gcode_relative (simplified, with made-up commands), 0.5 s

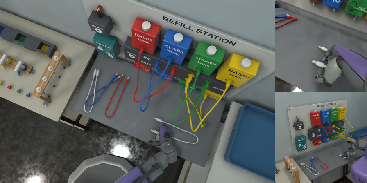R 496 -242 740, -6 37 -93, 97 -18 -13, 7, tips 17 28 104, 18 67 105, 7 33 80, -8 30 72, -17 31 63. Base. Camera 377 -174 2017, 25 6 -97, 23 -97 -1

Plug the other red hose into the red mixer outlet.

G91 G1 X33.7 Y33.6 Z29.1 A-2.0 B1.4 C-11.2 S6.5
M100 (middle) 0.0 1.0 4.8
M100 (ring) 0.3 0.4 0.8
M100 (little) -0.1 0.7 1.9
